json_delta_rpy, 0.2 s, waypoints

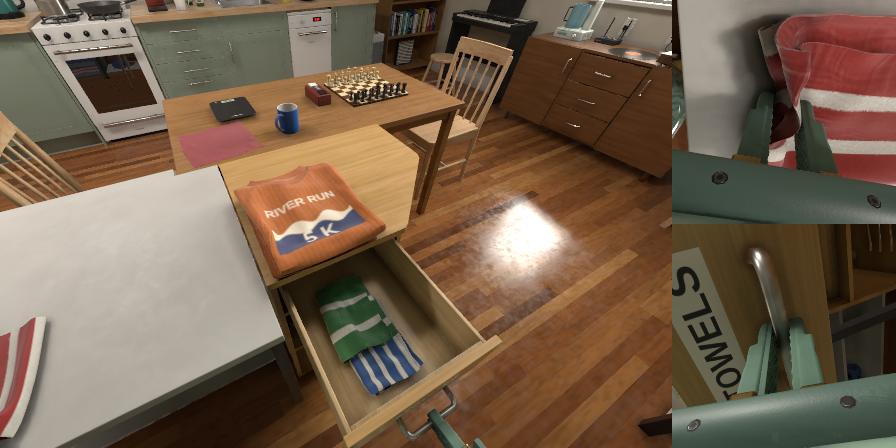R 279 -195 634, 84 42 -35, -31 -17 -94, 12. L 239 556 774, 11 5 -99, 89 43 12, 18. Base. Head 0 46. Camera 184 -1 1285, 70 0 -72, 0 -100 0

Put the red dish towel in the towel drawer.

{"right": {"position": {"x": 2.1, "y": 0.3, "z": 0.7}, "rotation": {"roll": 0.1, "pitch": -0.1, "yaw": -0.1}, "grip": 0.06}, "left": {"position": {"x": 2.9, "y": 1.8, "z": -2.3}, "rotation": {"roll": 1.0, "pitch": -1.0, "yaw": 0.0}, "grip": 0.09}, "base": {"forward": -0.3, "left": 0.0, "turn_left": 0.0}}
